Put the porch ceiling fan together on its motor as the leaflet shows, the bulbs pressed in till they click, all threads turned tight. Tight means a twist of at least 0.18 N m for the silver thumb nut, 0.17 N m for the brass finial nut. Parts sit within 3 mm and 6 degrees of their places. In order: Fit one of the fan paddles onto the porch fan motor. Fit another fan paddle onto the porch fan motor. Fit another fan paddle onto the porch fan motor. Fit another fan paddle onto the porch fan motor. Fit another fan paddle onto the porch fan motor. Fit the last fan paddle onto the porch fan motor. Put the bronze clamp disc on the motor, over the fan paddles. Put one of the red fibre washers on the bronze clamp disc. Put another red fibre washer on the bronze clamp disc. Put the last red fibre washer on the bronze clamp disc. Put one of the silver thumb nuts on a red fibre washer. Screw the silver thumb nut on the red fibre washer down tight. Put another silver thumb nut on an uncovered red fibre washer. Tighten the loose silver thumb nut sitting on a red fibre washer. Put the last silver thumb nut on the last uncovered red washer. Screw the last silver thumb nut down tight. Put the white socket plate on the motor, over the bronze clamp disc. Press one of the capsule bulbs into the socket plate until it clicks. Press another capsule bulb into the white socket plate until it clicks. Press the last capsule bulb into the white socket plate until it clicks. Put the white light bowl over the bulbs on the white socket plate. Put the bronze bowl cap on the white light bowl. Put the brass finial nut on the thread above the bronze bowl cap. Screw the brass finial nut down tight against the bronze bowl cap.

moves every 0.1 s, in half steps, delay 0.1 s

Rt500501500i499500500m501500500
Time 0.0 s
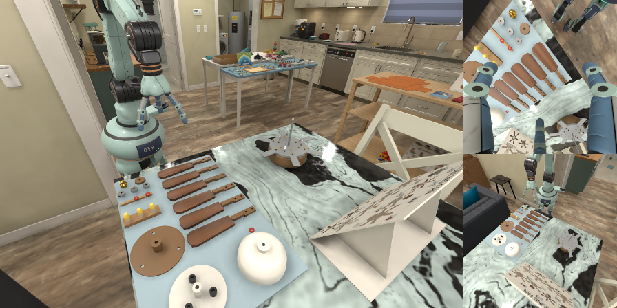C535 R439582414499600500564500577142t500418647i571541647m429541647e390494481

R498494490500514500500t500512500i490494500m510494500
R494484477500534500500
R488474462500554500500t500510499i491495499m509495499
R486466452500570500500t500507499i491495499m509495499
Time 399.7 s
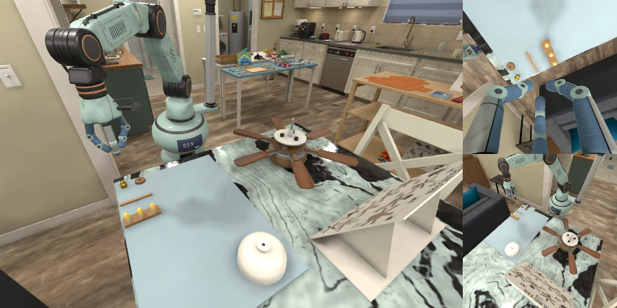C535 R418586369500600501456501410024t500479647i517510647m483510646e429513454

R494600454
R495596458
R495592466
R497586474
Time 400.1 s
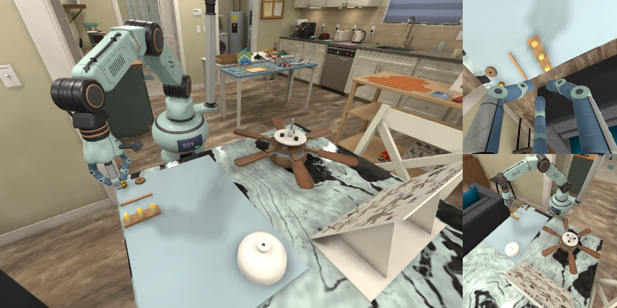C535 R417608359500600501455501411025t500479647i518510647m482511646e428525442

R498570486
R499550496
R500528502
hold
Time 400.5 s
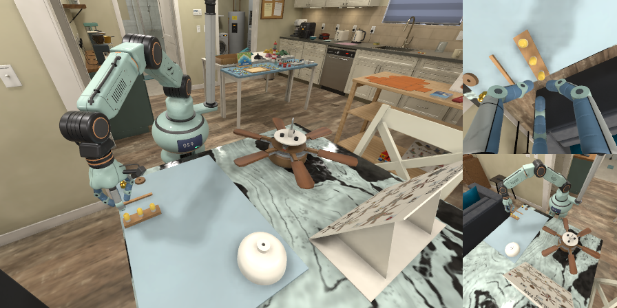C535 R416624356500600501455501411025t500479647i518510647m482511646e427533437

hold
hold
R501520496
R500540494
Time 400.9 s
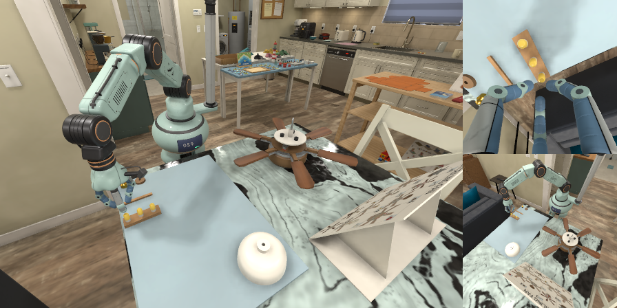C535 R416625356500600500455500411025t500479647i518510647m482511646e427533437

R501546496
R501540498
R500532500
R500524500
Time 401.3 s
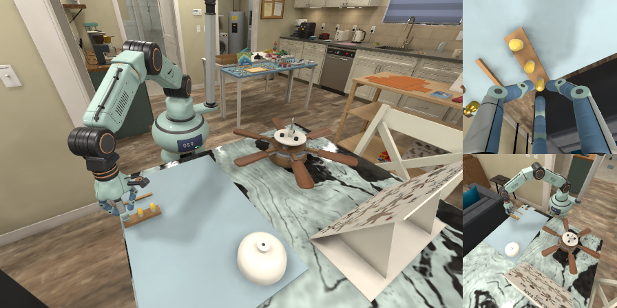C535 R417634355500600500455500410025t500479647i518510647m482511646e427537434

hold
R500504500
hold
hold
Rt500505500i495497500m504498500
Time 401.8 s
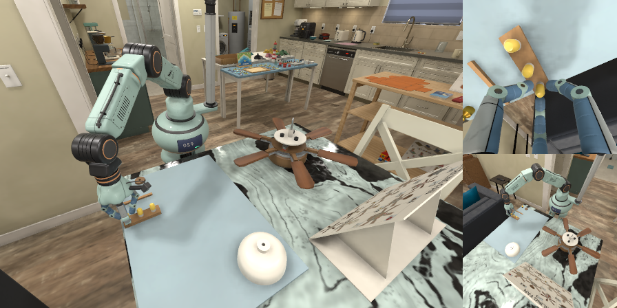C535 R417637355500600500455500410025t500479647i518510647m482511646e427539433

hold
Rt500506500m504497500
Rt500506500i495497500m504497500
Rt500505500i495497500m504497500
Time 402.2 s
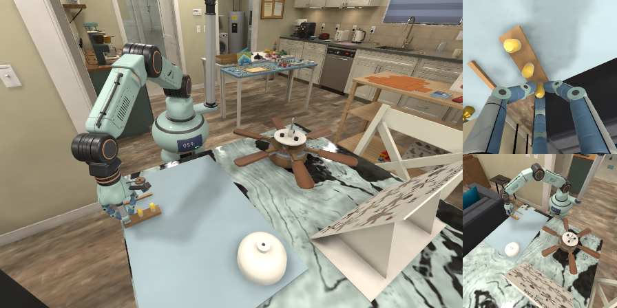C535 R417637355500600500455500411015t500485647i513508647m486508646e427539433

Rt500501500i499499500m500499500
Rt500505497i494497496m505497497
Rt500509495i489494493m511494494
Rt500512494i486492491m514492492
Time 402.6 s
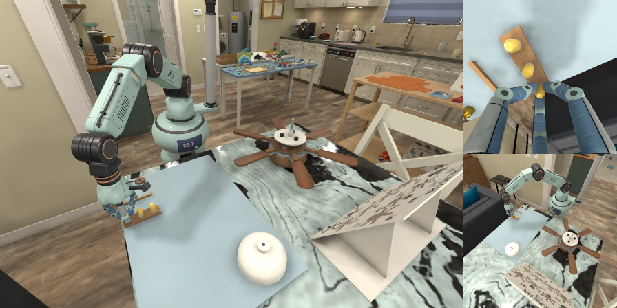C535 R417637355500600500455500410012t500487647i512507647m487508647e427539433

hold
hold
hold
R500488500t500510495
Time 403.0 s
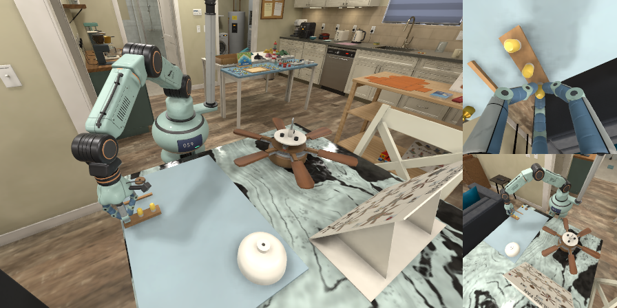C535 R417637355500600500455500410010t500488646i511507646m487507646e427539433

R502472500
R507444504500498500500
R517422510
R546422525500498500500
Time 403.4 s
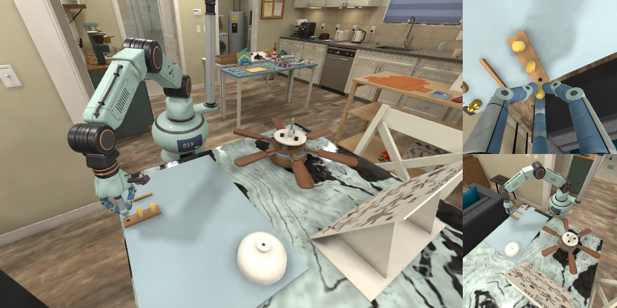C535 R418628356500600500456500410011t500488646i511507646m487507646e427535435

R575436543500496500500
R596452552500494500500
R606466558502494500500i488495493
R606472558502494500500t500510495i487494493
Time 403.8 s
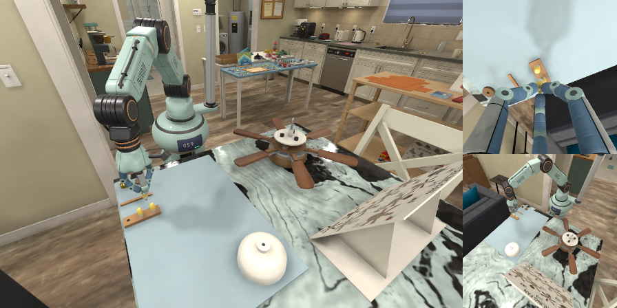C535 R435615365500600499459499409000t500492644i506503643m493504643e435522445

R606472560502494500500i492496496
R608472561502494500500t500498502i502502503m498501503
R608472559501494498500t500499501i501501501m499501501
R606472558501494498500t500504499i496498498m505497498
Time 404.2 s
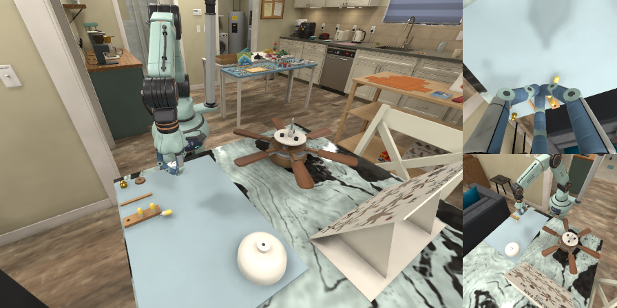C535 R459609378499600500463499407001t500491645i507504645m492504645e444513455

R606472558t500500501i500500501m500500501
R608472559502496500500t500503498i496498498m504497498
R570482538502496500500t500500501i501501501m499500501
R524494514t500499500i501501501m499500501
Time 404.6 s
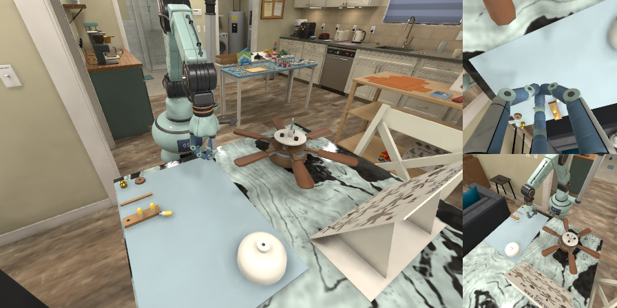C535 R481603391499600500467500406000t500492646i507504645m493504645e452508465

Rt500499501
R498500499500500500500t500497500i502501501m498501501
R483504492500508500500t500488500i510506500m490506500
R456510480500520500500
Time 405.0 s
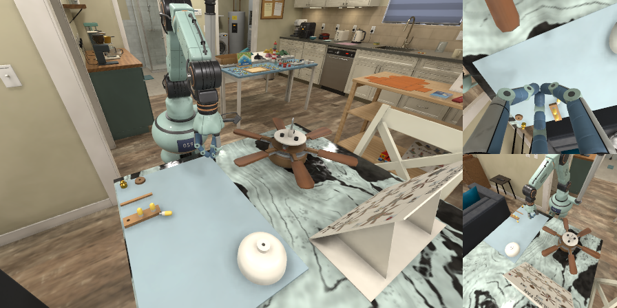C535 R482603391499600500466500406005t500489646i509505646m491505646e453507466

R425518465500532500500i508505500m492505500
R402522457500542500500i504502501
R393524453500546500500
R391524452500546500500
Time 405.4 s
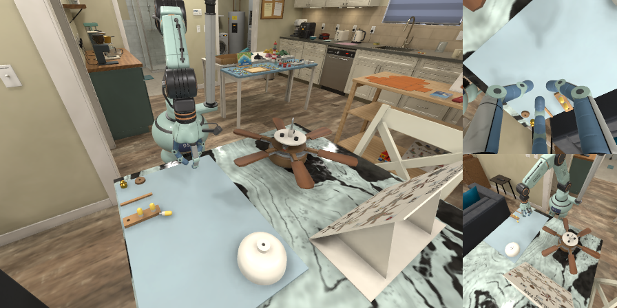C535 R464607383500600500443500418026t500479646i518511646m482510646e448509461

R391526452498548500500
R391526452498548500500
R398534456498544500500
R412546461500538500500
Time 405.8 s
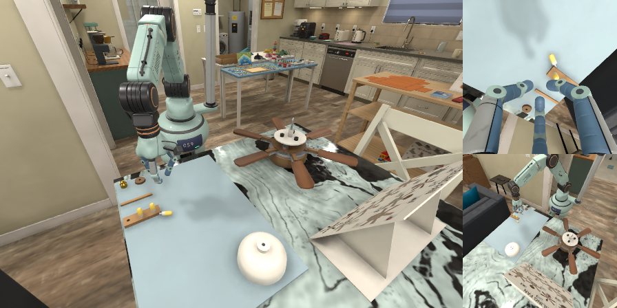C535 R440613373500600500417501444026t500479646i518511647m482510646e439514453

R440554474500526500500
R474554488499512502500
R496538499
R502516501
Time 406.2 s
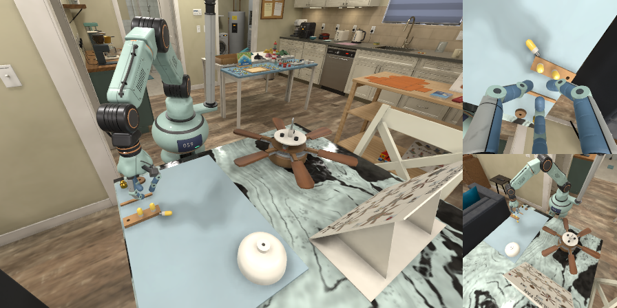C535 R430624368500600501409500458026t500479646i518511647m482510646e434521445

hold
R500500500
Rt500498500i501501500m499501500
R504500499501486504500t500496500i503502500m497502500
R510500498501468510500
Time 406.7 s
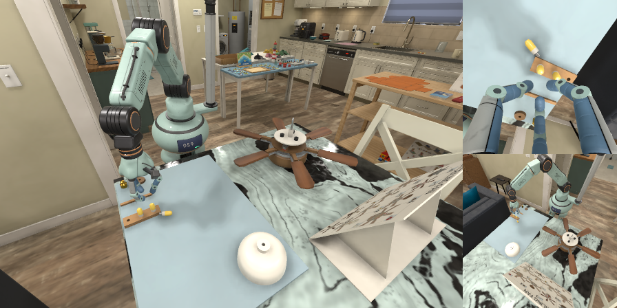C535 R430625368500600500409500458027t500478646i518511647m482511646e434522445

R518500497501448518500
R522500496504432524500
R524500496509426527500i501500500
R523502494511426528500
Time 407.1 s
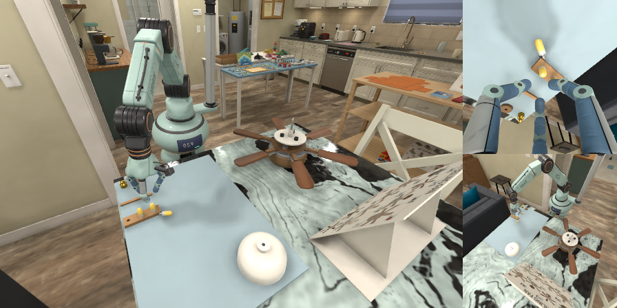C535 R433625368488599499432491428033t500475646i521512647m479512646e439522445

R523502494516426529500
R524502496520426530500
R524502496524428529500
R524502496528428528500
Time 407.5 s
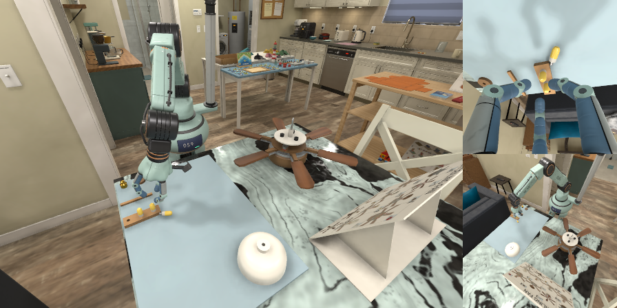C535 R437625367467595498484493402034t500475646i522512647m479512646e446525444

R524502496530430529500
R524502496535432530500
R524502496538434529500
R522504496541436531500
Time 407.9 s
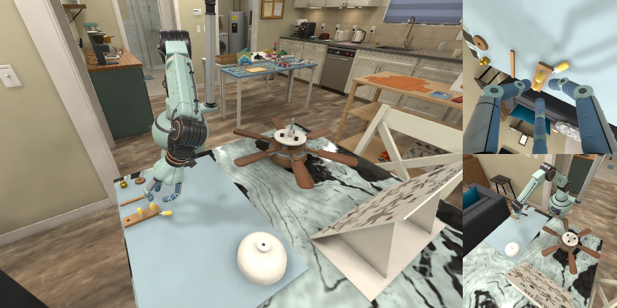C535 R442625366449586497536518409034t500475646i522512647m479512646e454531441

R522504496543440530500
R522504496547442529500
R522506496551444530500
R522508496554446532500
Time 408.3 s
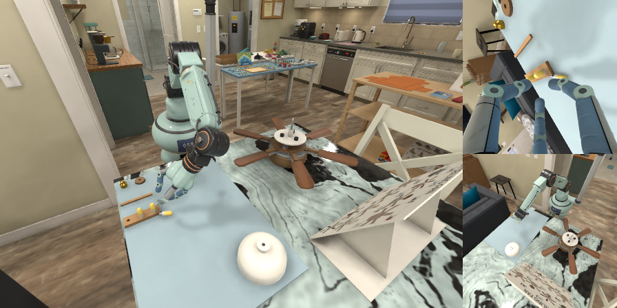C535 R446625364433574496564555446034t500475646i522512647m479512646e461539439

R522518496551452528500
R518534497546460525500
R510538498532474519500
R506536499
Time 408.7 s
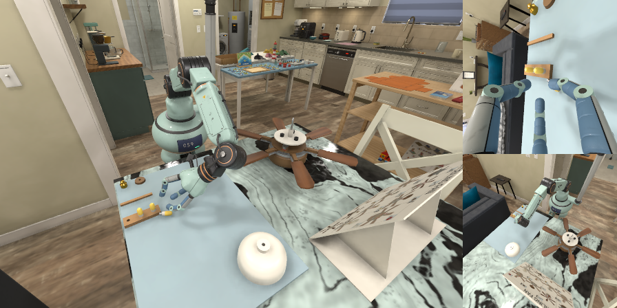C535 R450629364420560495560580496034t500475646i522512647m479512646e468550436

R500524500
hold
hold
R500500500i498499500m501500500
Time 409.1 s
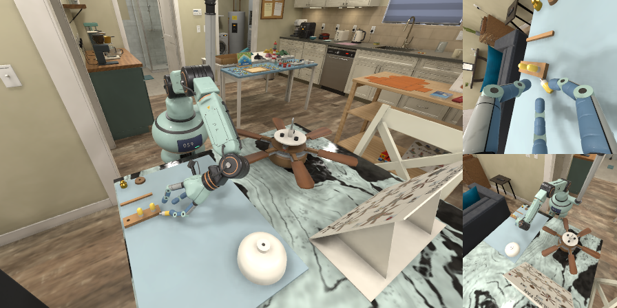C535 R451634363418557495557582504034t500475646i522512647m479512646e470555435

R493508498t500502500i495498499m503498499
R484516496500498500500t500510496i486492493m513492494
R482520494t500503499i495497498m504497498
R484522496t500510496i488493494m512493494
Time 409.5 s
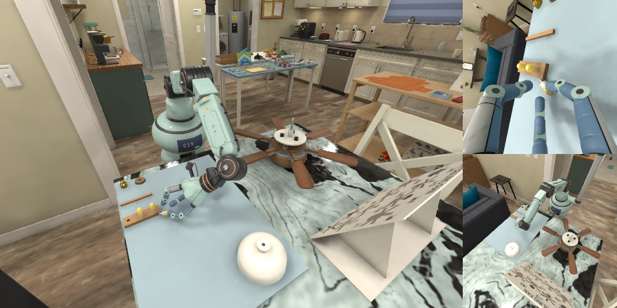C535 R449636363418557494557582504019t500480644i514508644m485508644e469556434

R489522499t500499501i501501501m499501501
R496518499t500505499i494497498m507496498
R498514499t500494503i510506505m491505505
R498514500i510508505m491507505
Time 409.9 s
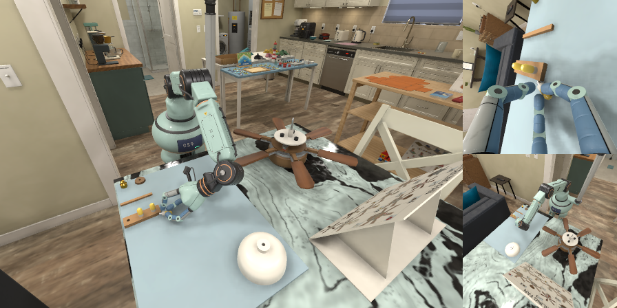C535 R447640362418557494557582504010t500484644i511504642m488504643e468558433

Ri511510505m490509505
Rt500498501i506505502m495505502
Ri505505502m496505502
Rm496505502
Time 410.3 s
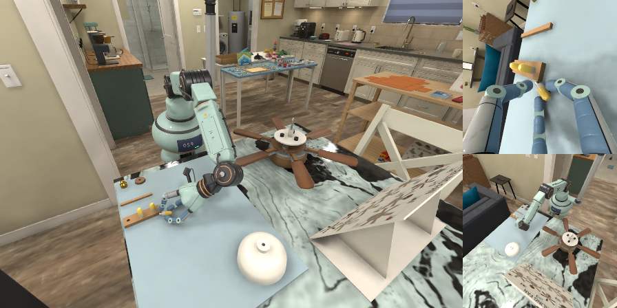C535 R446641362418557494557582504026t500478646i518509646m481509646e468559433

Rt500505500i498501501m503501501
Ri497500501m504499501
Rt500505500i496499501m505499500
Rt500504500i495499500m505499500
Rt500502499i497500499m504499498
